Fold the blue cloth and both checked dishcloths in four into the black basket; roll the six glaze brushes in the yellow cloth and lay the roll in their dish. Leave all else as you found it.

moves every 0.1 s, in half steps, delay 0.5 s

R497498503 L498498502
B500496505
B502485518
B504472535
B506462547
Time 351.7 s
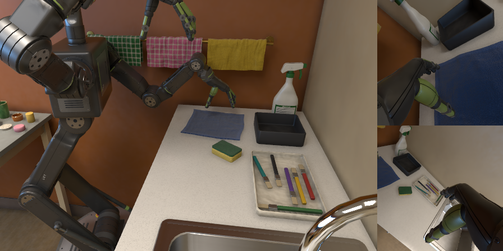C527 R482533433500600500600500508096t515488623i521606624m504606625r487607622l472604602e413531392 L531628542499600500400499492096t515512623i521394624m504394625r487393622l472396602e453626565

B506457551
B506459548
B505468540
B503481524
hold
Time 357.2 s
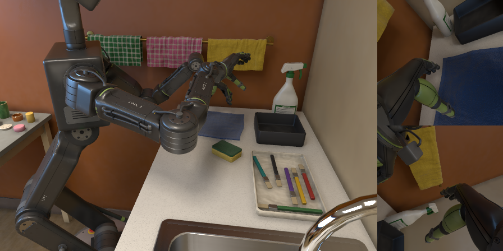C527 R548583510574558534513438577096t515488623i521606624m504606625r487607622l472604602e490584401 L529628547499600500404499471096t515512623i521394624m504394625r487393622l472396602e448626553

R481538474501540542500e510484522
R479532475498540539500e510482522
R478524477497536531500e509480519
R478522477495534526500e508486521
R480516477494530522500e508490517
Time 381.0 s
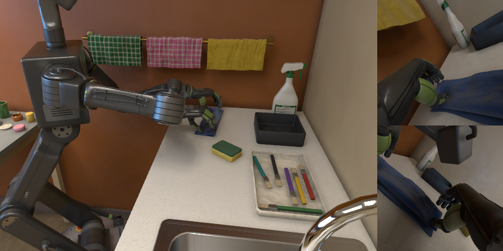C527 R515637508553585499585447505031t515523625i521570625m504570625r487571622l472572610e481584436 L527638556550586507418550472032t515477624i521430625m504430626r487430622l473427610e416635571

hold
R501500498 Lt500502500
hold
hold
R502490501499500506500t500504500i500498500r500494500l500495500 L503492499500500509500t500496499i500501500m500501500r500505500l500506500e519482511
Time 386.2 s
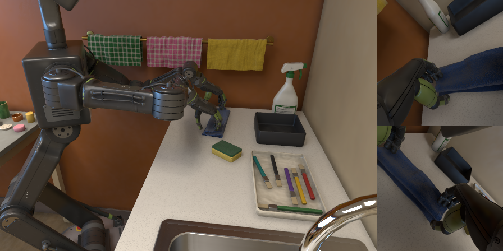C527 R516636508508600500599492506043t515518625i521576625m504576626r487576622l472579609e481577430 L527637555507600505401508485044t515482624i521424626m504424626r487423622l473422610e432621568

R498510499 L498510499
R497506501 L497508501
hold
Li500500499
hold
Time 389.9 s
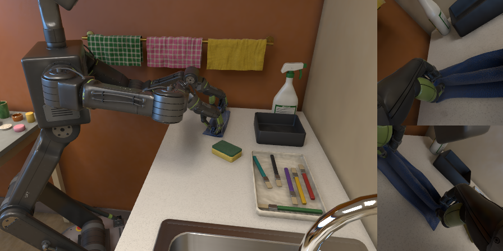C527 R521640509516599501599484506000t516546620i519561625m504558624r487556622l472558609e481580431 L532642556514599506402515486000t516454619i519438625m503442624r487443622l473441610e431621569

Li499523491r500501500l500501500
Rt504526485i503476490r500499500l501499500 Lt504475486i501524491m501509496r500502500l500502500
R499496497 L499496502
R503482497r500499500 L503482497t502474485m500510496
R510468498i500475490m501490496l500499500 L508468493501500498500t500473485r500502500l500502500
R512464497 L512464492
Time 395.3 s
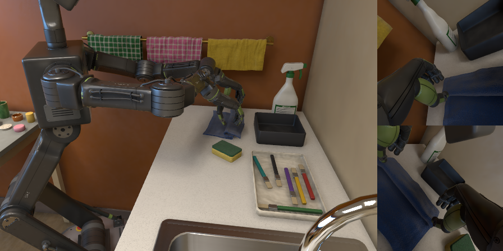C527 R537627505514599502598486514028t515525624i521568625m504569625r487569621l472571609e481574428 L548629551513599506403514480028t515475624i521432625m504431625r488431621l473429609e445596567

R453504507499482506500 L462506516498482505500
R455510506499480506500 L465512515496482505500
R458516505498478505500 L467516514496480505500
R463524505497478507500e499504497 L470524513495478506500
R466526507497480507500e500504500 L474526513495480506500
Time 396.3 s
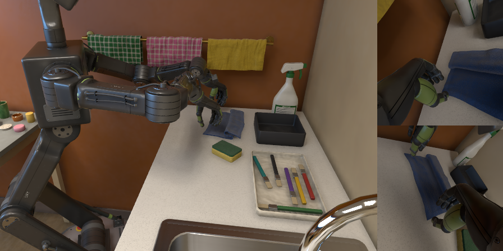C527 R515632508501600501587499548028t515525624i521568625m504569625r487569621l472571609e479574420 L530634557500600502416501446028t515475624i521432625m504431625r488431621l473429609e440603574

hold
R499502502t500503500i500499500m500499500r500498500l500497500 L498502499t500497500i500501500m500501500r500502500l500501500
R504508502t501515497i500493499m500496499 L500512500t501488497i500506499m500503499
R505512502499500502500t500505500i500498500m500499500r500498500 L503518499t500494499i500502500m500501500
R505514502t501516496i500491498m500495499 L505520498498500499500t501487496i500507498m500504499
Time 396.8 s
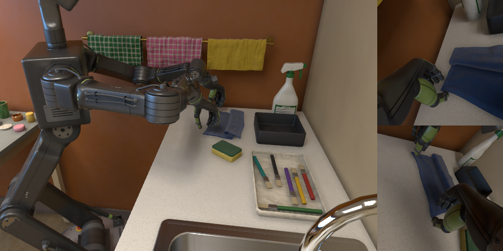C527 R513634508500600500586500552028t515525624i521568625m504569625r487569621l472571609e479574419 L528636558499600501418500443028t515475624i521432625m504431625r488431621l473429609e440605574

R505516502t499494502i500502501m500500501 L503520497t499506502i500498501m500500501
R505518504498502499500 L503520499497500501500
R503516503 L500514500
R500508500 L499508502
R498504499 L497506501i500498500m500499500
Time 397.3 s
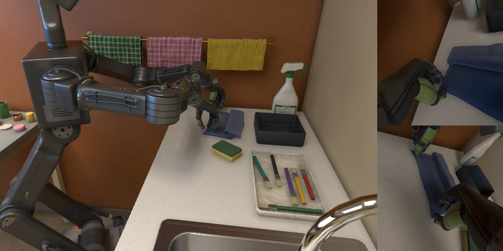C527 R514636508499600500586501552016t515534623i521564625m504566625r487567621l472568609e479575420 L529639558499600501418500443017t516467623i521436625m504433625r488433621l473430609e440606574

R497504501 L497506501t501502500
R497506501 Li501497500
R497506501
R497506501 L497506501t501502501i501497501m500498501
Li500497501
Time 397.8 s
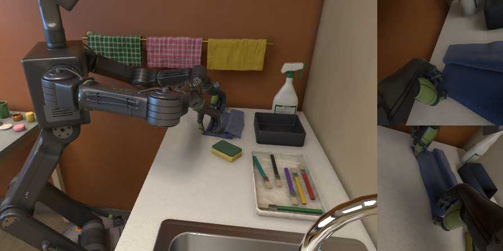C527 R516640508499600499586501551022t514529625i521566626m504566626r487566621l472568609e479578422 L530643557499600500418499443022t515472624i521435625m504434625r488433621l473430609e440607572

Rt501499500 Lt501503501
R498506499 Li500496501m500497501
Ri500501500
Lm499497501
R497506501499500502500
hold
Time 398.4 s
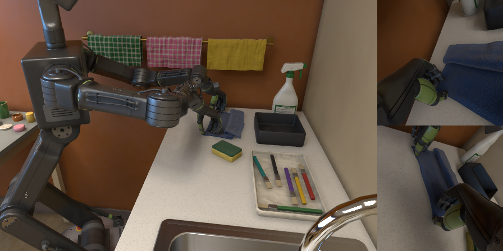C527 R516641509500600500586500551022t515528625i521565625m504565625r487566621l472568609e479578422 L530643557499600500418499443024t515472625i521434625m504434625r488433621l473430609e440607572

Lt501503500
Rt501505499i500499500m500499500r500494500l500494500 Lt501494499i500501500m500501500r500506500l499506500
Rt501514496i500494498m500497499 Lt502481495i500509498m501505499
Rt502522493i500490497m500495498 Lt503469488i500515495m501508497
R496504498t502518493i500490497r500498500 Lt503470486i499517494m501509497r500502500l500503500
Rt502520491i499488496m500495499l501499500 Lt502480489i499513495m500507498r500502500l500503500
R495502497t502517492i499489496m500494499r500498500l501498500 L493504501500498500500t502487494i499511497r500503500l500503500
R496504498t502513494 L495504502t502490496i500511497m500502500r500503500l500503500
R497498501500500500500i500488496r500497500l500497500 L497498501500500500500t500514507i500495502m500495503
Rt503511495i500487496m500497500r500497500l500497500 Lt501502502i500502499m500499501r500502500l500502500
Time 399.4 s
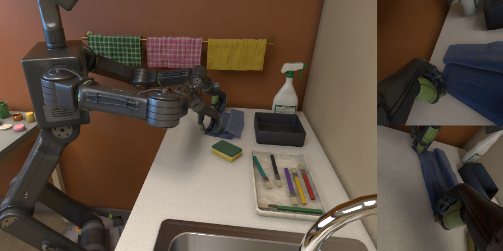C527 R516641509500600500586500551005t516541621i521560624m504562623r487561621l472563609e479579422 L531643557499600500418499443000t517455620i521442623m504439623r488438621l472436609e440607572

Rt503512494m500496499r500497500l500497500 Lt502489495i499508497m500504499r500502500l500502500
Rt503513494i499487495l500498500 Lt503481490i500511496m500506498r500502500
Rt503514493i498486495m501496499r500498500l500498500 Lt503484492
Rt499481506i499505502m500508503r500507500l500507500 Lt502490496i500508498m500502500
R498488499i500506502m500510503r500507500l500507500 L497488501t500518505i500495502m500493503r500494500l500494500
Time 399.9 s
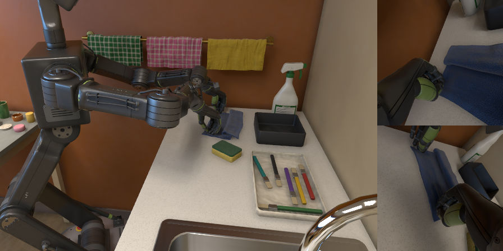C527 R516641509500600500586500551000t515551618i521557623m504556622r487558621l473560609e479579422 L530643557500600500418500443000t516451619i521442624m504443623r488442622l472440609e439607572

R502472496i500507501m500510503 L499472497i499495502m500491503
R502472496t500493502 L499470497m500493502
R498484499i500500499m500499500 Li500499500m500499500
Ri500498500m500497499
hold
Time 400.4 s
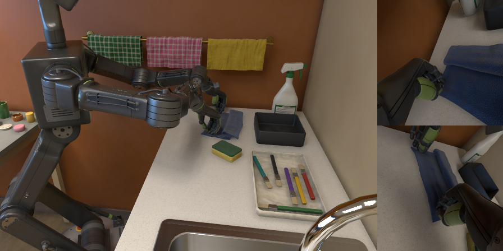C527 R516641509500600500586500551000t515549619i520557625m504555623r487556621l473558609e479579422 L530643557500600500418500443000t515450619i522443624m504445623r488444622l472442609e439607572

hold
R496500500t500495500i500505500m500505500r500506500l500506500 L496500500t499507500i500494500m500494500r500493500l500494500
R494504499 L494504499
R492508498r500504500l500504500 L492506498t500505500i500495500r500495500
R490508498 L492508498
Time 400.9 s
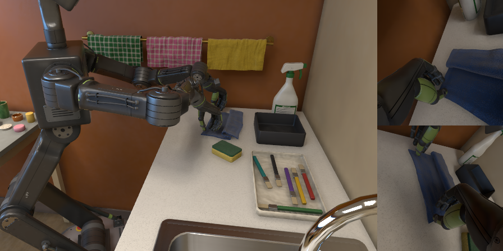C527 R516637508499600500586501551015t515532624i521562625m504563626r487562621l473564609e479577421 L531639557500600500418500443014t515467624i521439625m504438625r488438622l472436609e440605572

R490508498 L491508500
R490508498 L491508500
R491508500 L494508499
R494510499 L496510500
R497510501 L496512500
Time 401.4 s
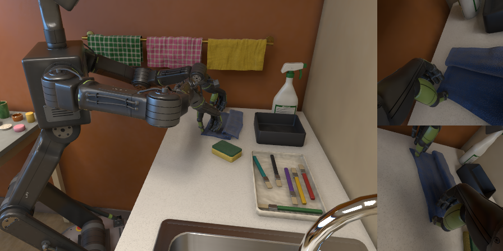C527 R515638508499600500586501551024t515527625i521566626m504567625r487567621l472569609e479577421 L530640556500600500418499443026t515474624i521433625m504433625r487432622l472430609e440606572

R497512501 L496514500
hold
Ri501501500
R497508501t501499500 L497512501
L497510501t500501501
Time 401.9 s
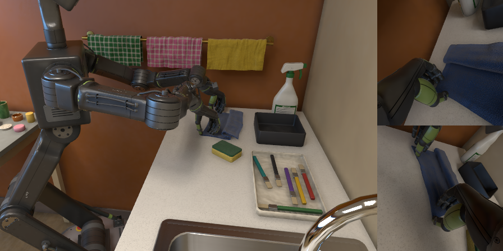C527 R514641508500600500586500551024t515527624i521567625m504567625r487567621l472569609e479579420 L529643556500600500418500443026t515474624i521433625m504433625r487432622l472430609e439608572

Rm500501501 Lt500501501i500500501m499499500
R496506500 L496508500t500501501
L496508500
Ri500502501m500502501
L496508500t500502500i500499500m500499501
hold
Rt501500500m499502501 Lm501499501
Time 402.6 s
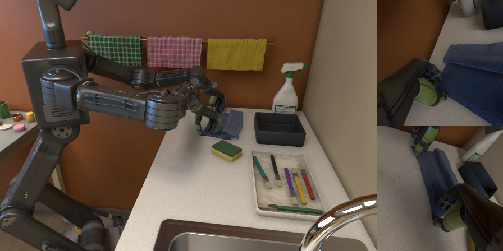C527 R514641508500600500586500551024t515527624i521566625m504566625r487567621l472569609e479579420 L529643556501600500418500443026t515474625i521433625m504433625r487432622l472430609e439608572

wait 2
Rt500505500i500495500m500496500r500495500l500495500 Lt500495500i500505500m500505500r500505500l500505500
Rm500495500
Ri500494500m500495500r500495500l500495500 Lt500495500i500506500m500506500r500505500l500505500
R496506500t500504500i500494500m500495500r500495500l500495500 Lt500495500i500506500m500505500r500505500l500505500
Rt500504500i500494500m500495500r500495500l500495500 Lt500495500i500506500m500505500r500505500l500505500
R496506498t500504500i500494500m500495500r500495500l500495500 L497506503t500494500i500506500m500505500r500505500l500505500
Rt500504500i500493499m500495500r500495500l500495500 Lt500493500i500506500m500505500r500505500l500505500
Rt500505500i500492499m500495500r500495500l500495500 Lt500492499i500507500m500505500r500505500l500505500
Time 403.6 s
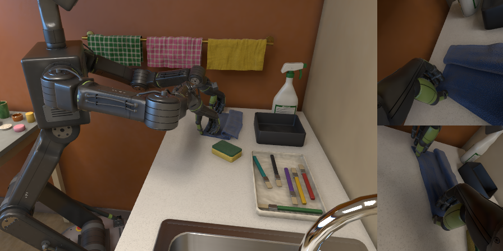C527 R514641508500600500586500551017t515531624i521563626m504563625r487563621l472565609e479579420 L529642556501600500418500443020t515471625i521436626m504436625r487436622l472434609e439608572

Rt500505500i500493499m500495500r500495500l500495500 L496508500t500492499i500507499m500505500r500505500l500505500
Rt500505500m500495500r500495500l500495500 Lt500491499i500508498m500505500r500505500l500505500
Rt500506500i500499499m500494500r500495500l501495500 Lt499497499m500506500r500505500l500505500
Rt500507499m501494499r500495500l501496500 L497506503m500506500r500506500l501505500
Rt500507499m501497499 Lt500489497m500502499
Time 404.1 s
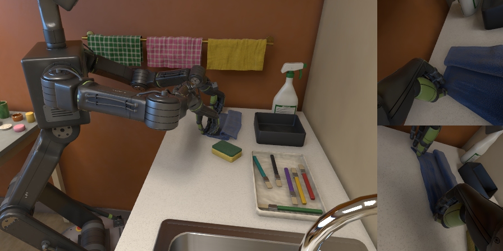C527 R514641508500600500586500551004t515536624i521556626m504556625r487555622l472557609e479579420 L529642556500600500418500443007t515466625i521444626m504444626r487444622l472442609e439608572

Rt500509498i499496499m501497499 Lt502473490i499510496m500504496
Rt502521491i498488496m500493497 Lt504460481i498516492m501508494l500501500
R496506498t504534482i498480492m501489494 Lt505459477i497519490m501510494
Rt505536478i498478489m501487493 L498506504t506464479i496521489
R496506498 L497506503
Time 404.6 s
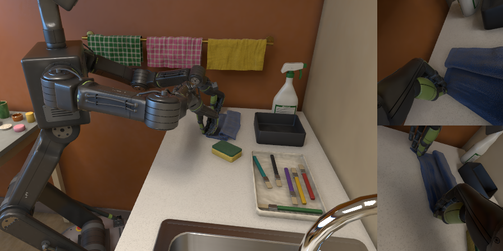C527 R514641508500600500586500551000t516541625i522554626m504551626r487548622l473550609e479579420 L529642556500600500418500443000t516464625i521452625m504451626r487452622l472450609e439608572

L497506503
hold
Rt505531480
hold
hold
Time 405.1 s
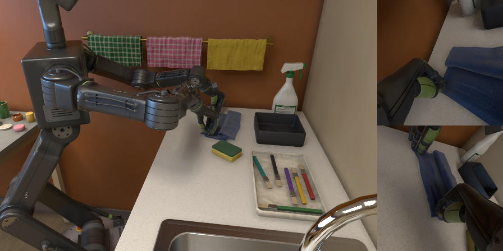C527 R514641508500600500586500551000t515549623i522553626m505548625r487546622l473549609e479579420 L529643556500600500418500443000t514453623i522451625m504452624r487453622l473451609e439608572

R498494499 L497496501
R499484497 L498484499
R502474496t505531481 L499476497
R502470496 L498470495i496521489
R500470496 L498470495
R500472496500498500500 L499470497
R502472496t502511495i498489496m499498498r500504500l500504500 L499472497t503486494i498509496m500502499r500496500l500497500
R503474499 L499474497l500496500
R500484500t502509496i498490496m500499498 L499484497t503484493i498511495m500503499
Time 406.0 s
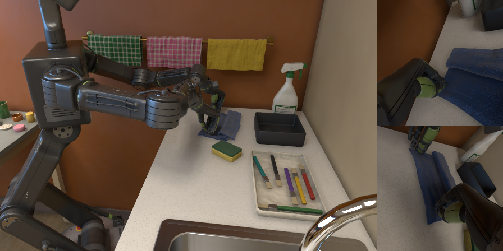C527 R514639507499600500586501551000t515549622i522553626m505547625r487546622l473549609e479578419 L529641556500600500418499443000t514453623i522451625m504452624r487453622l473451609e439607572

Rt501508496i499490496m500499499 Lt503485494i498511496
Rt501507497i499492497 Lt502490496i498508497m500502500
Rt500504498i499494498m500501500 Lt501498498i499504498m500499500
Rt500498500i499497499m500502501 Lt500504500i500499500m500497501
hold
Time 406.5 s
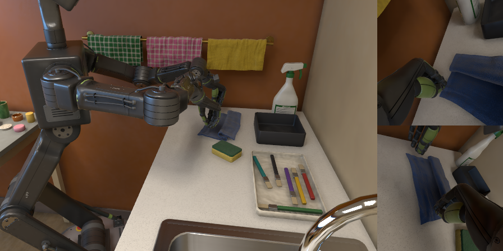C527 R515631506499600500586501552000t515548623i522554626m504548625r487549622l473552609e478575418 L529633554500600500418500443000t514453623i522449626m504451624r487451622l473449609e441604571

Lt500499499i500499500m500498501
Rt499500499 Lt501496499i500499500
Li500499500m500501500
R497498503498496499500t499498500i501500500m499503501r500503500l499502500 L496498500500498500500t501499499i501496501m500499500r500497500l499498500
R495502506498488499500t499487502i501510502m499513502r500512501l498511501 L494502499t501510501i502486503m499491501r499488501l499491501
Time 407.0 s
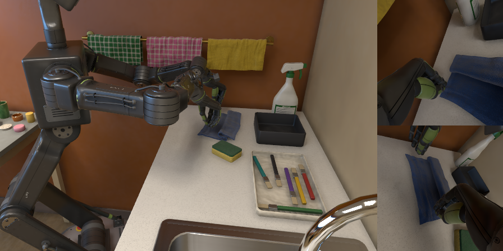C527 R515631506499600500586501552000t515547623i522554626m504549624r487550622l473553609e478574418 L530633554500600500418500443000t514457623i522450625m503451624r487449622l473447609e441604571

R496506509500482500500t499475501i500521501m498523501r500523501l499520501 L493506497500496500500t501522501i501477503m499481501r500478500l499479501
R494508508501480498500t500475501i500523501m501523500r501518500l501517500 L495508498t501524500i501473500m501480500r501483500
R494508508501480498500i499515498m501514499l501511500 L495508498501496498500i499481499m501487499r501491499l499485499
R494508508500480500500i499506498m501506499r500507499l501508499 L495508498i499488498m501492499r500493499l501492499
R494510508500480500500i499501499 L495510498500496500500t501502500i499497498
R494510508500480500500t501500500 L495510498m500497500r500496500
